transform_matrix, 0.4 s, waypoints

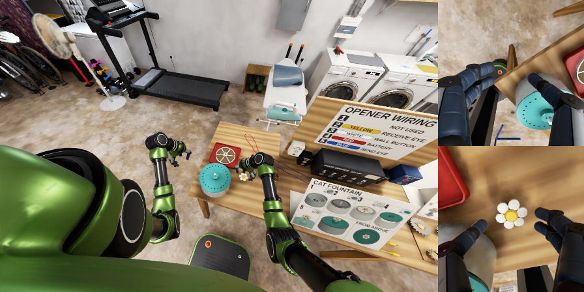R 541 1 57, 0 0 -100, -18 -98 0, 69, tips 0 -44 145, 12 42 146, -12 43 146. L 460 368 163, 0 0 -100, 77 -64 0, 49, tips 0 34 145, 12 -32 146, -12 -32 147. Base. Camera 104 24 896, 57 19 -80, 31 -95 0
right matrix: 0.984 -0.177 -0.002 0.541 -0.177 -0.984 -0.001 0.001 -0.002 0.001 -1.000 0.057; gripper: 0.069; thumb: 0.000 -0.044 0.145; index: 0.012 0.042 0.146; middle: -0.012 0.043 0.146
left matrix: 0.640 0.768 0.003 0.460 0.768 -0.640 0.001 0.368 0.003 0.002 -1.000 0.163; gripper: 0.049; thumb: 0.000 0.034 0.145; index: 0.012 -0.032 0.146; middle: -0.012 -0.032 0.147
base: 0.000 0.000 0.000

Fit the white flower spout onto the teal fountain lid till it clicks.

right matrix: 0.984 -0.177 -0.001 0.541 -0.177 -0.984 -0.001 0.002 -0.001 0.001 -1.000 0.032; gripper: 0.070; index: 0.012 0.043 0.146
left matrix: 0.651 0.759 0.003 0.460 0.759 -0.651 0.001 0.368 0.003 0.001 -1.000 0.163; gripper: 0.050; index: 0.012 -0.033 0.146; middle: -0.012 -0.033 0.147
base: 0.000 0.000 -0.001
